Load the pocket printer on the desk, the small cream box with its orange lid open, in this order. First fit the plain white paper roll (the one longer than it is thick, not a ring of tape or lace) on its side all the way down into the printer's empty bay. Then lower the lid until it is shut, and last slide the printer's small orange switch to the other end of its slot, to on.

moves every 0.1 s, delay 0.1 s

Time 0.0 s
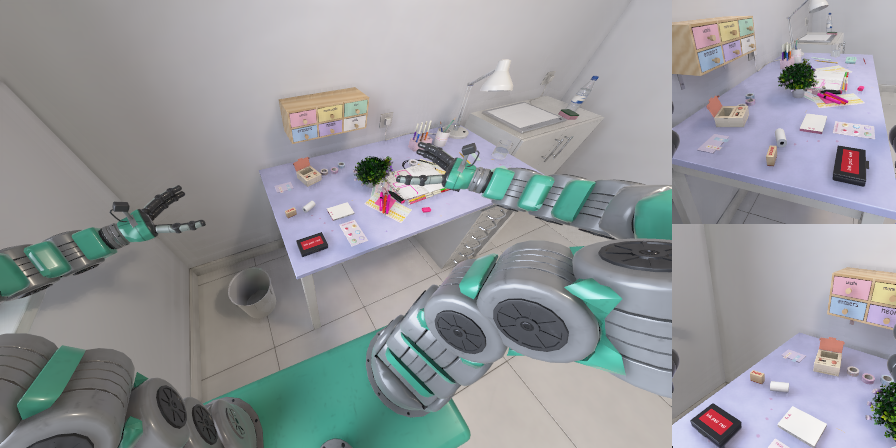C550 R551584377416507555554492584126t500425646i512574647m488574647e613545285 L396606357574507567566509426126t500575645i512426647m488426647e349560263

hold
R497502502t500506500i500494500m500494500
R493504504499500499500t500512500i500489500m500489500
R484509509498500496500t500511500i500489500m500489500
R475515515497501494500t500509499i500490499m500490499
R468519519496501493500t500507500i500489500m500489500
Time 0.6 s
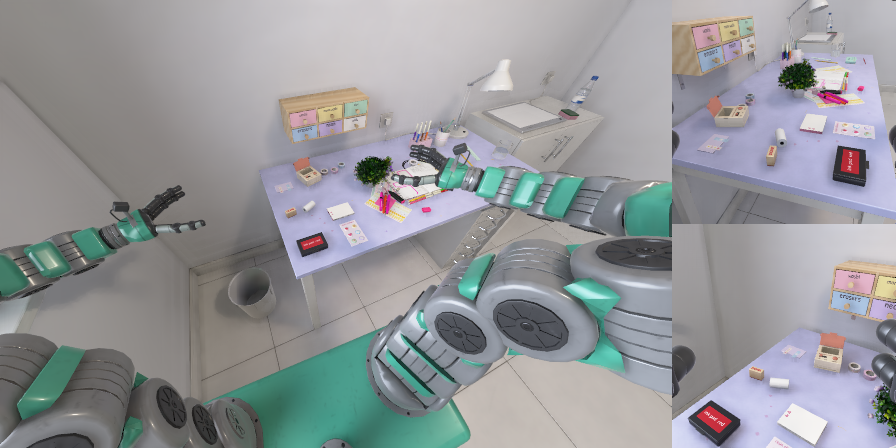C550 R546587379417511554554492584109t500436646i512562647m488562647e612545288 L396606357574507567566509426126t500575645i512426647m488426647e349560263

R464522523495502492500t500506500i500489500m500489500
R462523524495502492500t500506500i500488500m500488500
R460524524495502491500t500506500i500496500m500496500
R460524524494502491500t500507500i500496500m500496500
R460525523494502491500t500508500i500496500m500496500
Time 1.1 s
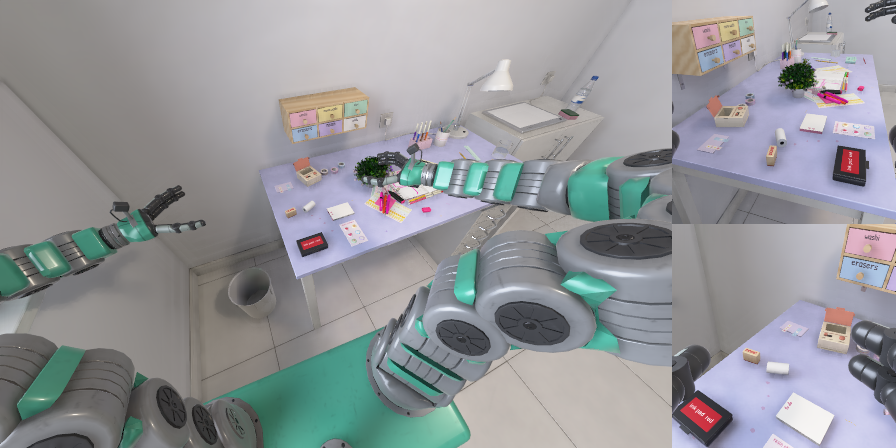C550 R526600392420527554554492584086t500446646i512549647m488549647e604547303 L396606358574507567566509426126t500575645i512426647m488426647e349560263

R461526523495502491500t500499500i500497500m500497500
R461528523495502491500t500508500i500490499m500490499
R463528522495503491500t500502500i500499500m500499500
R463529522495503490500t500504500
R464531522495503490500
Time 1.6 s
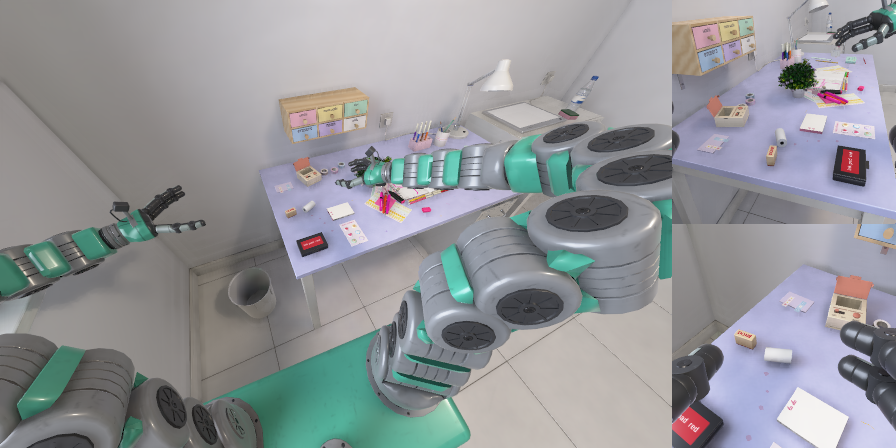C550 R506614404427543552554492584072t500453646i512542646m488542646e591548324 L396606357574507567566509426126t500575645i512426647m488426647e349560263

R465532522495502491500
R466533521495502491500
R467535521495503490500
R467536520496503490500
R468537520496503491500
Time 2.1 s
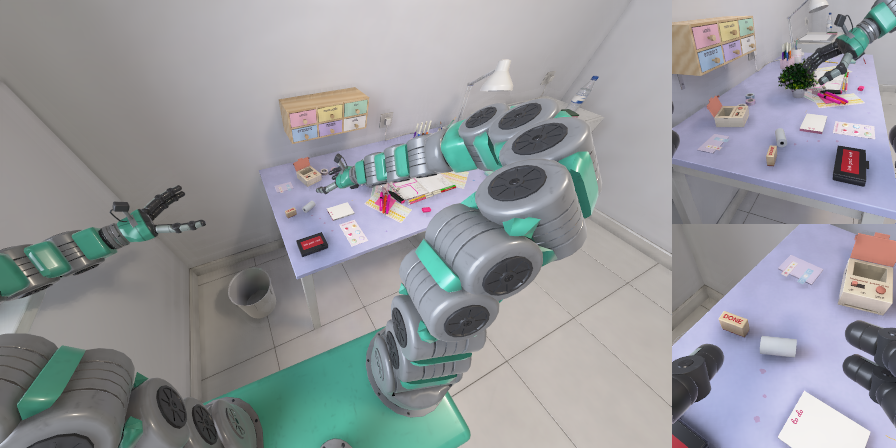C550 R488632415436560548554491583074t500454646i512545647m488545647e570550346 L396606357574507567566509426126t500575645i512426647m488426647e349560263

R470538519496503491500
R471540517495502491500
R474538517496502491500
R477536514496502492500
R482529511497502494500
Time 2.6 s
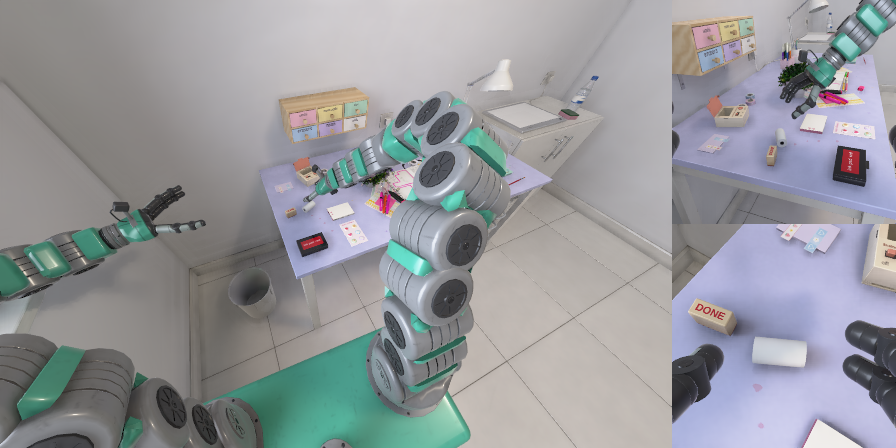C550 R474653424447573543555490583074t500454646i512545647m488545647e543555363 L396606357574507567566509426126t500575645i512426647m488426647e349560263

R488518508499502496500
R493510503
R497504501500500499500
hold
hold
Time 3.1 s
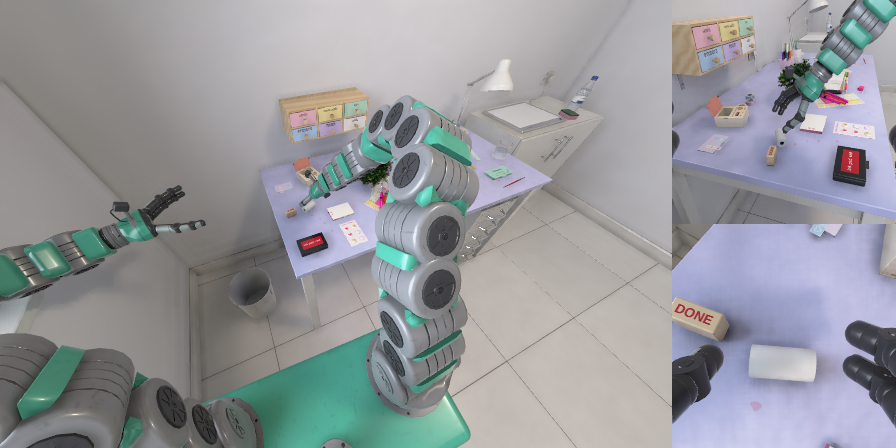C550 R469660427451577542555490583074t500454646i512545647m488545647e530558368 L396606357574507567566509426126t500575645i512426647m488426647e349560263

Rt500499500
R499503501
R498508502t500503500i500497500m500497500
R498514503500499500500t500501500i500498500m500498500
R498518504500498500500t500502500
R498520504t500506500i500495500m500495500
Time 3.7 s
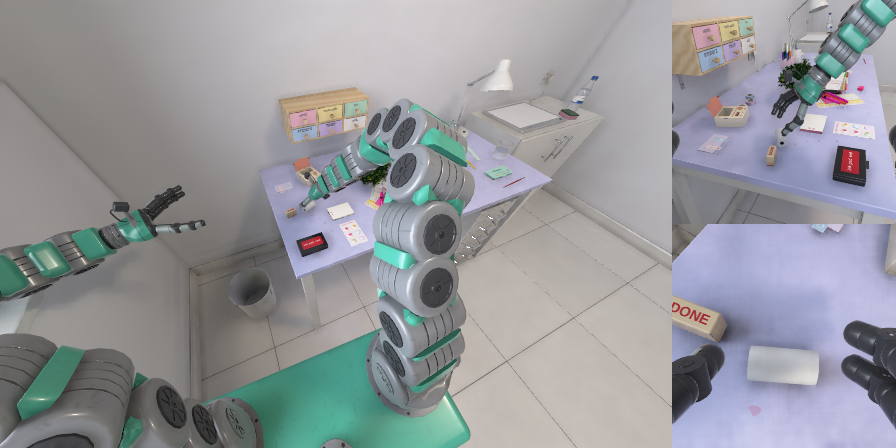C550 R468664428451577542555490583072t500455646i512543647m488543647e530561370 L396606357574507567566509426126t500575645i512426647m488426647e349560263

R499520502t500504500i500497500m500497500
R500516500
R500511500
R500505500
hold
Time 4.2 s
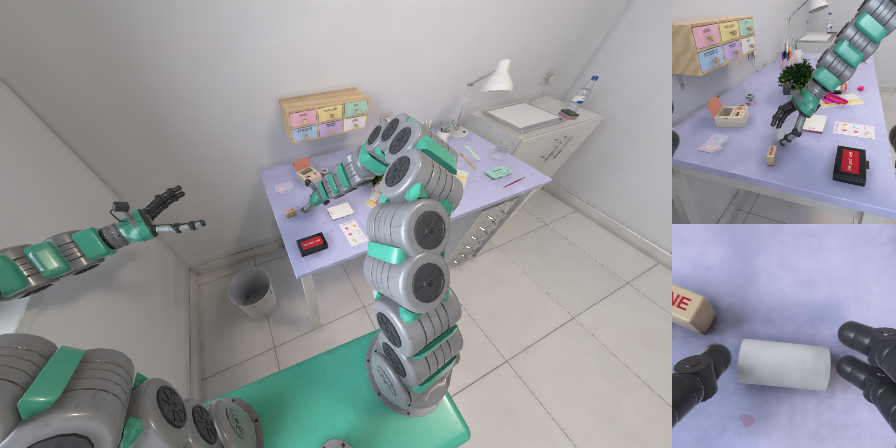C550 R468673429451577541554490584065t500459646i512540647m488540647e531570373 L396606357574507567566509426126t500575645i512426647m488426647e349560263

hold
Rt500502500i500497500m500497500
Rt500505500i500495500m500495500
hold
Rt500505500i500495500m500495500
Rt500505500i500495500m500495500
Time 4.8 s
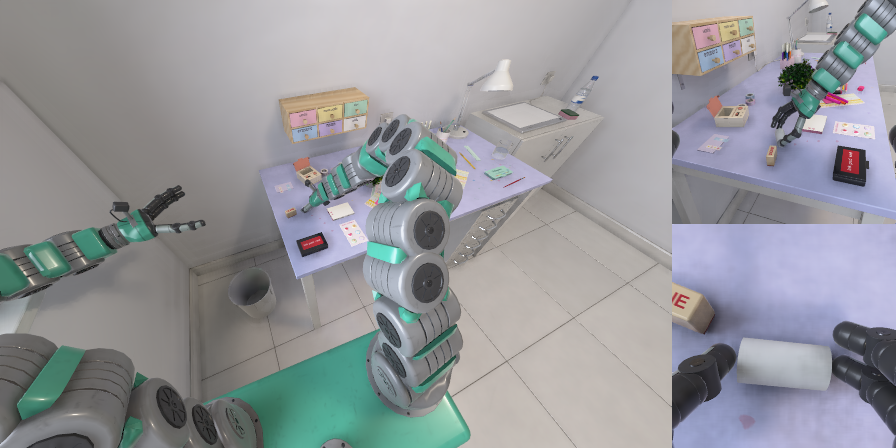C550 R468673429451577541554490584058t500462646i512537647m488537647e532570373 L396606357574507567566509426126t500575645i512426647m488426647e349560263

Rt500504499i500497499m500497499
Rt500507498i500495499m500494499
Rt500511497i500493498m500491498
Ri500494499
Rt500511498i500494499m500488498
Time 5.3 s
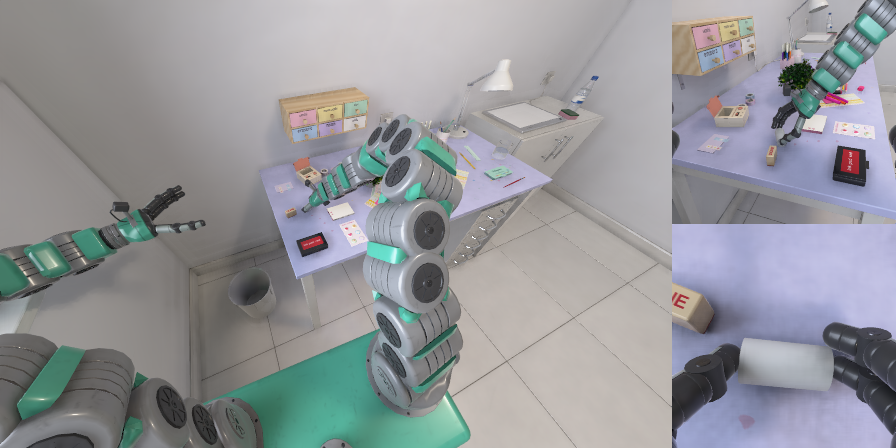C550 R468673429451577541554490584049t500466645i512530646m488535647e531570373 L396606357574507567566509426126t500575645i512426647m488426647e349560263

Rm500487498
Rt500509499i500498500m500488498
Rt500507499i500500501m500489499
Rt500505499i500503501m500491499
R500494500t500503500m500492500
R500485501i500503500m500493499
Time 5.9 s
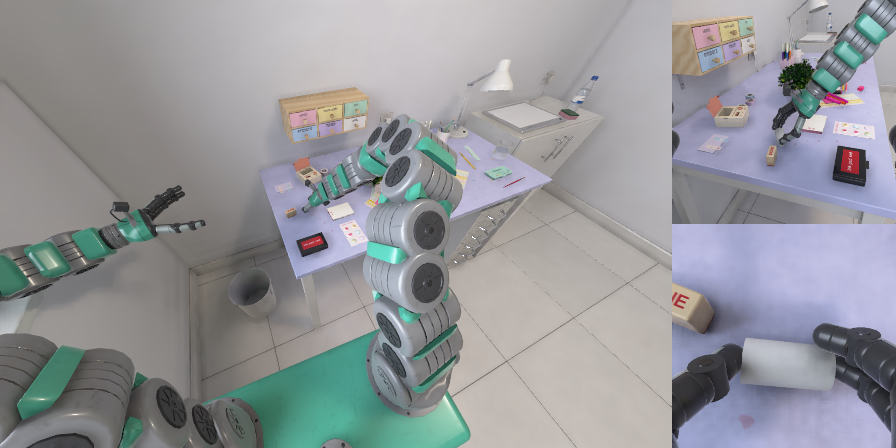C550 R468673429451577541554490584046t500468645i512526646m488536647e531570373 L396606357574507567566509426126t500575645i512426647m488426647e349560263

R500474507501501501500t500502500i500503500
R500466513502503502500
R500464525503505503500t500504499i500501500m500492499
R500468536504506504500t500506499i500499500m500491499
R500478546504506504500t500508499i500498500m500490499
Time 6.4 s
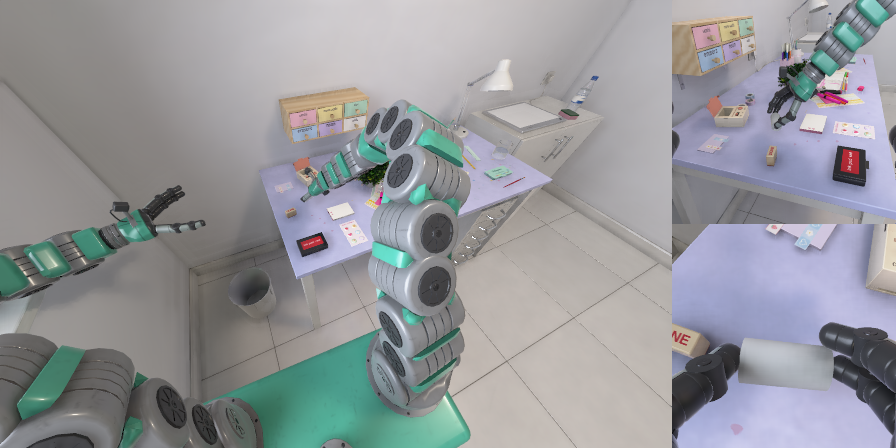C550 R468659435451574545557489581049t500466646i512529646m488535647e529560371 L396606358574507567566509426126t500575645i512426647m488426647e349560263

R501487551504506504500i500497500
R501496555504506504500e485514522
R502500556505506504500t500506499i500499500m500491499
R502505553504505503500t500504499i500502500m500493499
R503503548504505503500t500503499i500503500
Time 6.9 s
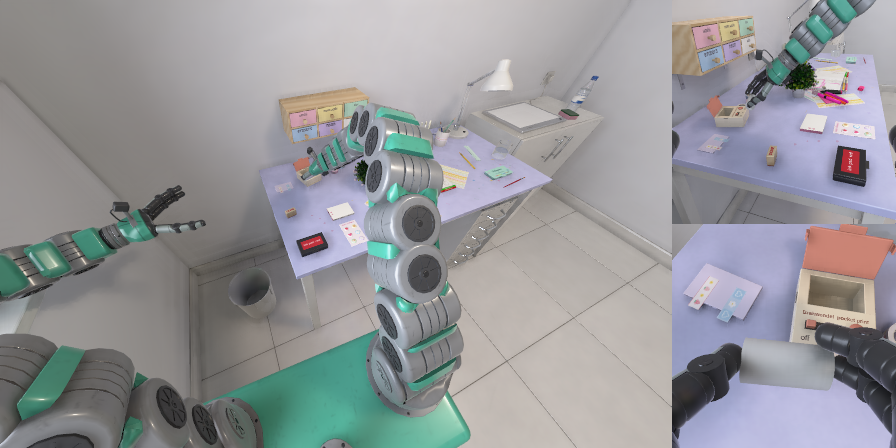C550 R468653461451569554566489574047t500467646i512527646m488536647e520562381 L396606357574507567566509426126t500575645i512426647m488426647e349560263

R502504535504504502500t500502499m500494499
R501501523503503502500
R501501511t500506499i500499500m500491498
Rt500509498i500497499m500489498
R500500501t500511498i500495499m500489498
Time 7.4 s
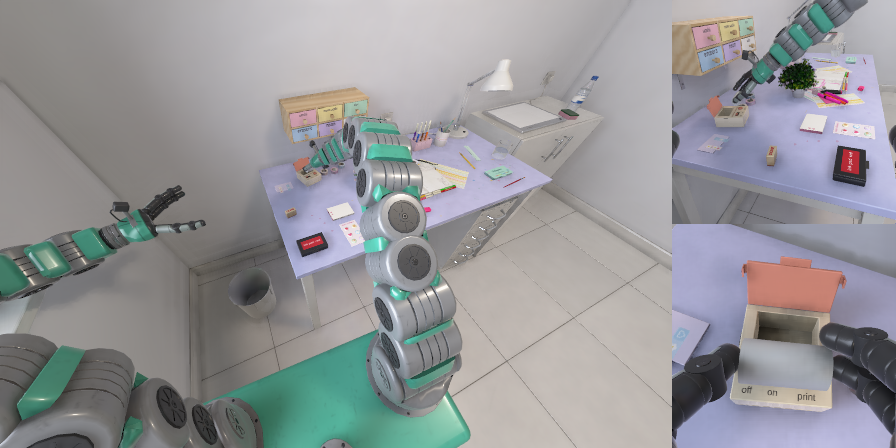C550 R469654477452565559570488570049t500466645i512529646m488535647e517570388 L396606357574507567566509426126t500575645i512426647m488426647e349560263

hold
R500500500501500500500t500509498i500498500m500490498
Rt500507499i500501501m500490499
R498501503t500505499i500503501m500492499
R495504507t500504500i500503501
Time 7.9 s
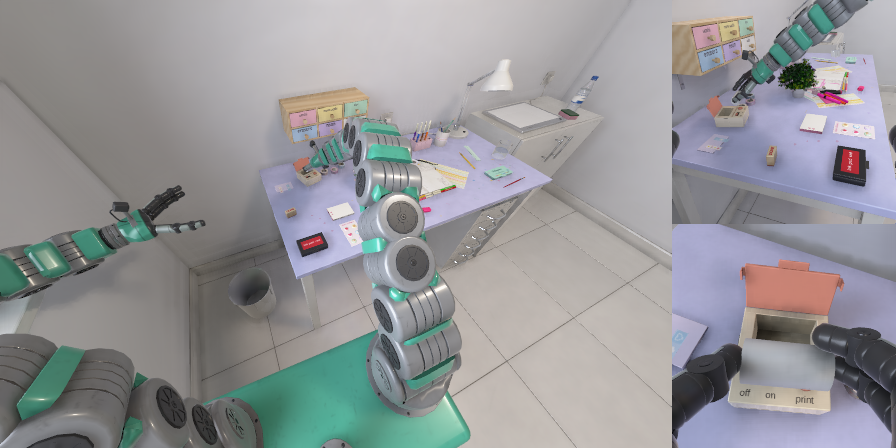C550 R468654477452564560570487570046t500467645i512525645m488536647e517571388 L396606357574507567566509426126t500575645i512426647m488426647e349560263

R491507514t500503500i500503500m500493499
R485510520i500502500
R485512520m500492499
R488514515t500505499i500499500m500491499
R494514509t500507499m500490499
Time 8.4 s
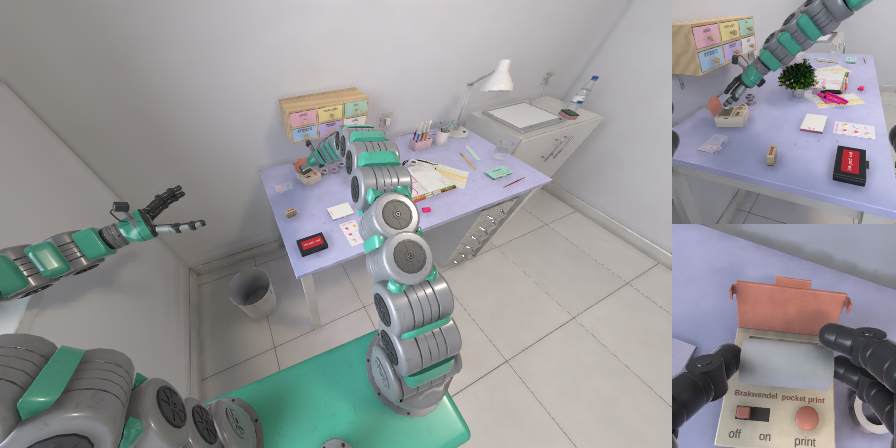C550 R463658485452565559570488571049t500466646i512529646m488536647e511578393 L396606357574507567566509426126t500575645i512426647m488426647e349560263

R498514505
R499515503t500503499m500495499
R499514501t500499500i500501500m500500499
R500509500m500501500
R500503500t500499500i500503500m500501500
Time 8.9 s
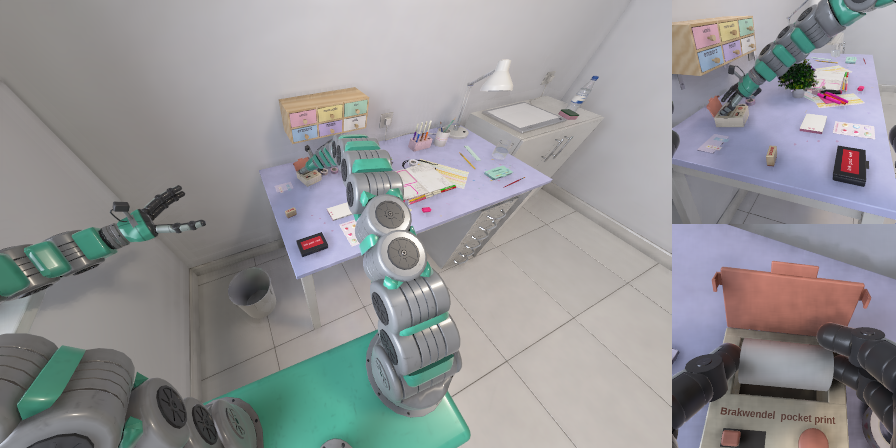C550 R461666488452564559570487570049t500466646i512528646m488536647e509586396 L396606357574507567566509426126t500575645i512426647m488426647e349560263

Rt500498500i500503500m500502500
Rt500497500i500504500m500502500
Rt500493500i500509500m500506500
Rt500493500m500504500
R500501500t500493500i500506501m500501500
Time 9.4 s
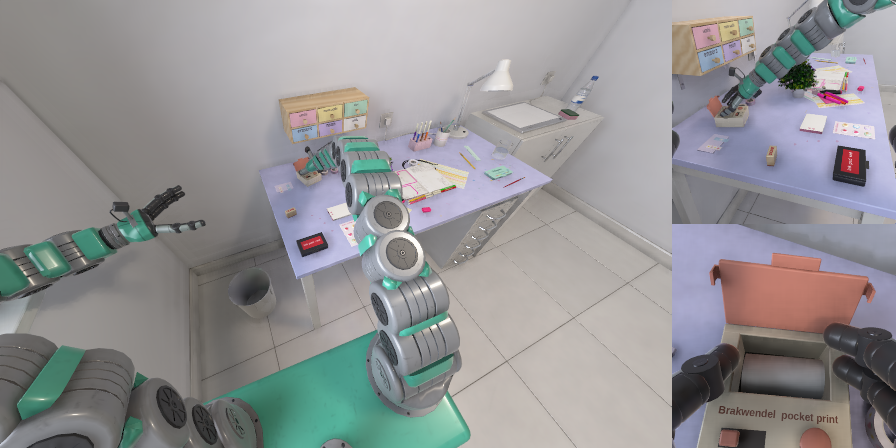C550 R461667488452564560570487570056t500463646i512533646m488539647e509586396 L396606357574507567566509426126t500575645i512426647m488426647e349560263

Ri500503501
Rm500498500
hold
Rt500499500
Rt500502500
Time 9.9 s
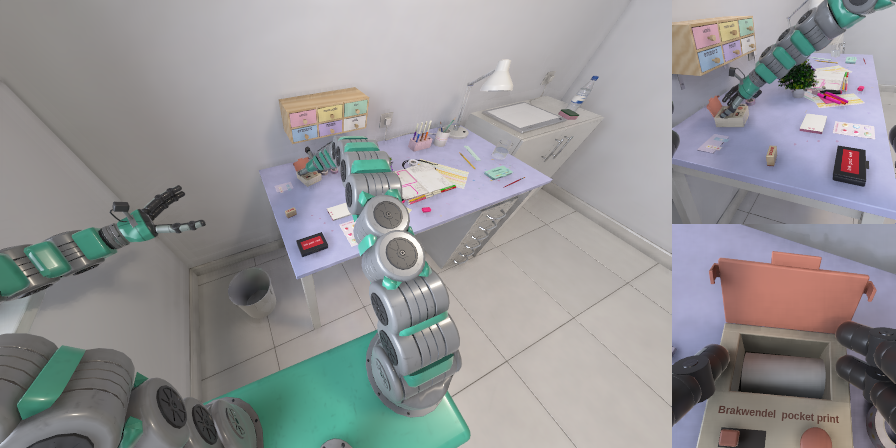C550 R461667487452564560570488570066t500457646i512539647m488540647e509586396 L396606357574507567566509426126t500575645i512426647m488426647e349560263

hold
R500498500500501500500t500502500
R499497499501503499500
R498494497502507499500t500501500
R496491495503511498500
R493490494504515496500
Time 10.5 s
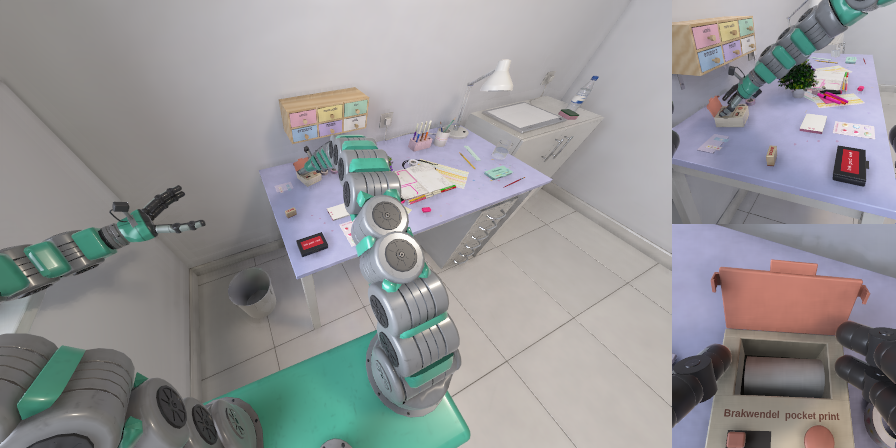C550 R461665487457563564575486565064t500459646i512539647m488540647e507584394 L396606357574507567566509426126t500575645i512426647m488426647e349560263

R490492492505518496500
R488492493505519496500
R486493494505519495500
R486494498505517495500 L500500500
R485496501504513497500
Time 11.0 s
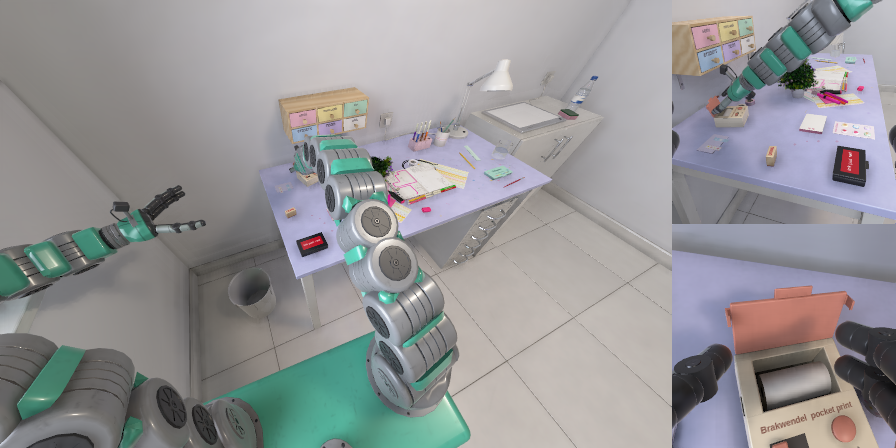C550 R456660485482559579589476539063t500459646i512539647m488539647e490580385 L396606358574507567566509426126t500575645i512426647m488426647e349560263

R485497509502508498500
R486498519 L500500500
R491501522
R500502521
R508500513 L500500500
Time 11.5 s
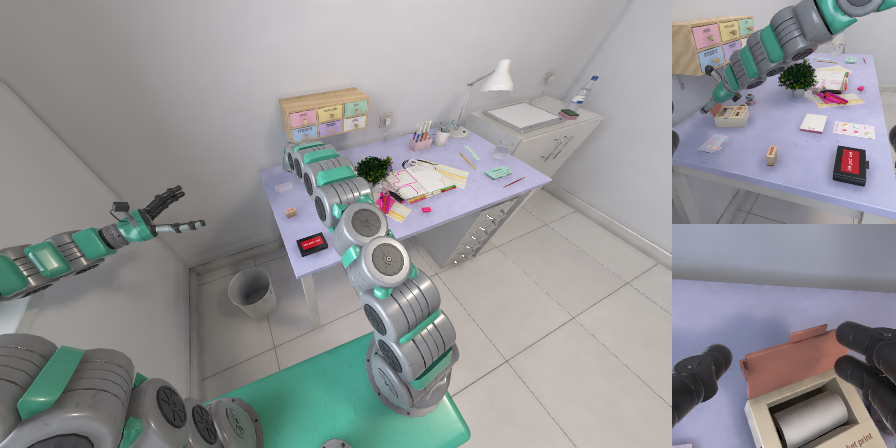C550 R451660492492558581592473529063t500459646i512539647m488539647e478586385 L396606357574507567566509426126t500575645i512426647m488426647e349560263

R512495502
R512493491
R514493486
R515498483
R516503484
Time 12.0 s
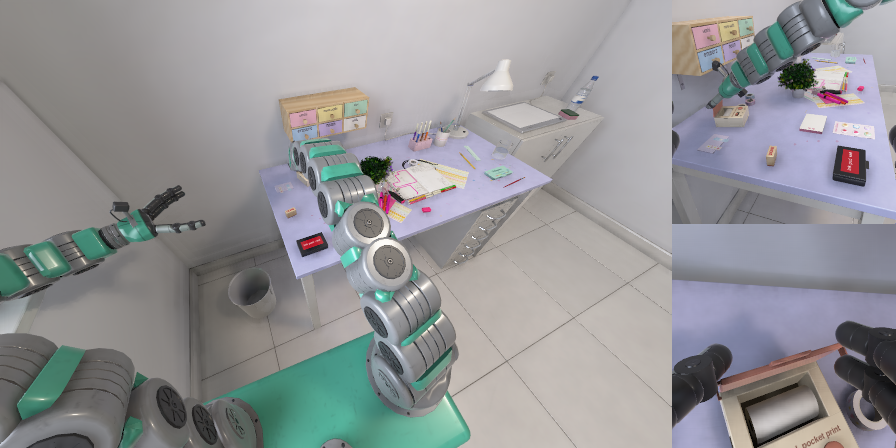C550 R458657490491557582592473529063t500459646i512539647m488539647e483583385 L396606358574507567566509426126t500575645i512426647m488426647e349560263

R515507485
R513509487
R511510491
R509511494
R507510495
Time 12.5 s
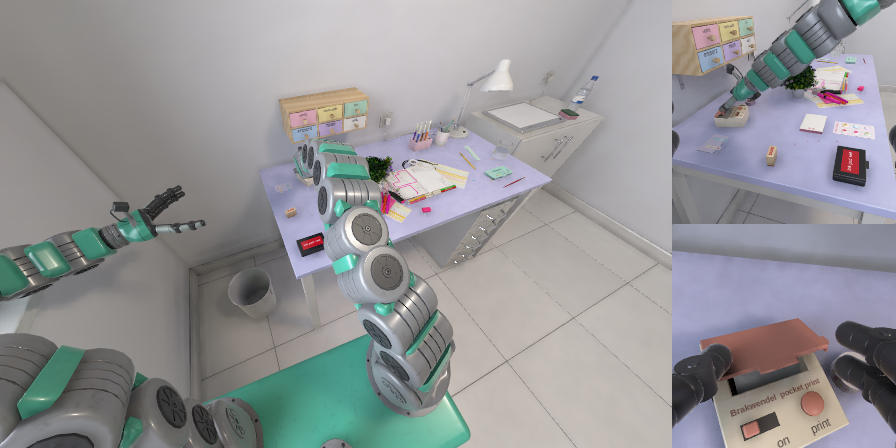C550 R464661484491557581592473529063t500459646i512539647m488539647e489582381 L396606357574507567566509426126t500575645i512426647m488426647e349560263

R504508496
R503507498
R501506499
R501505499
hold
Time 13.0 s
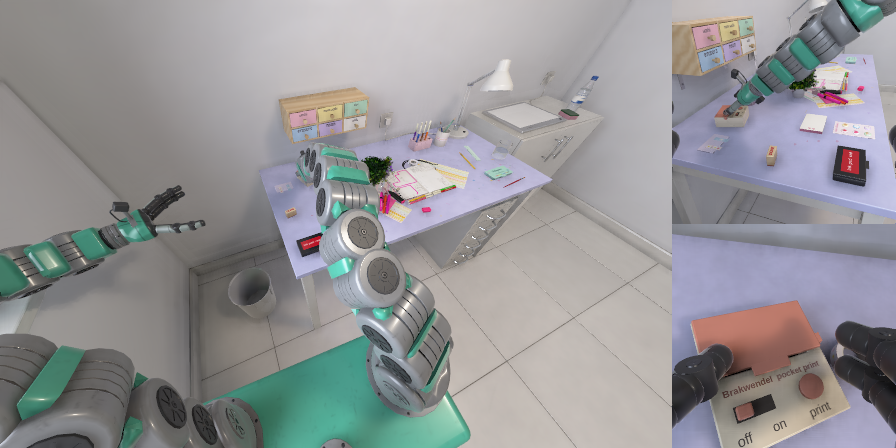C550 R466664482491557581592473529063t500460645i512539647m488539647e491585380 L396606357574507567566509426126t500575645i512426647m488426647e349560263

hold
R501499499
R502495496
R504494489
R506496483
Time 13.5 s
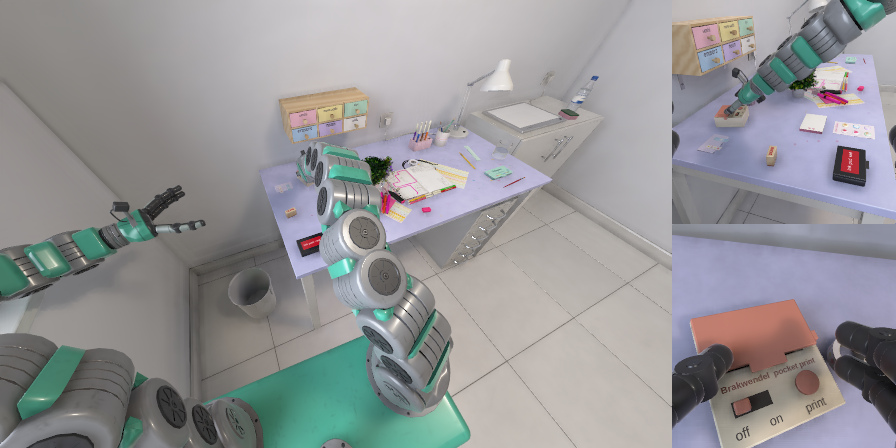C550 R466663481491557581592473529063t500460646i512539647m488539647e492584380 L396606357574507567566509426126t500575645i512426647m488426647e349560263

R507500482500501500500e513499486
R506503485e510503488
R505507491
R504507498
R505505503
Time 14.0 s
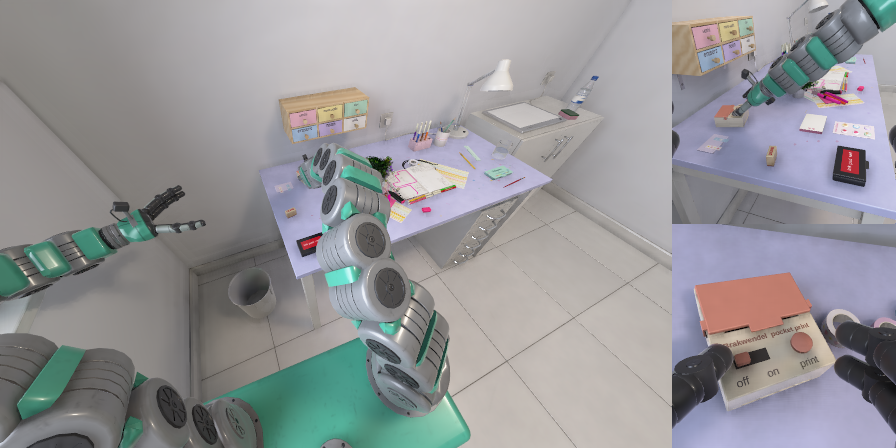C550 R469664474492557582592473528063t500459646i512539647m488539647e497584374 L396606357574507567566509426126t500575645i512426647m488426647e349560263

R505502505 L500500500
R506500505
R507500505
R507500505
R506500504
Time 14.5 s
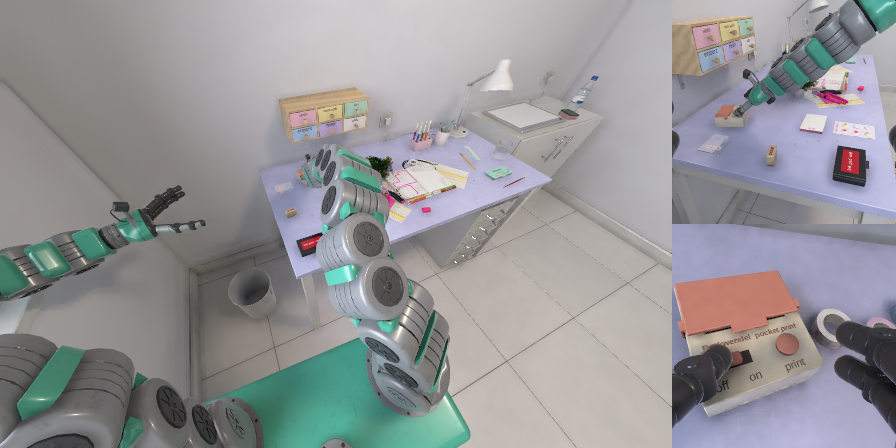C550 R472665477492557582592473528063t500459646i512539647m488539647e498585375 L396606358574507567566509426126t500575645i512426647m488426647e349560263

R503500503
Rt500501500
hold
hold
R499495498t500495500i500506500m500506500
R498487496t500488500i500511500m500511500
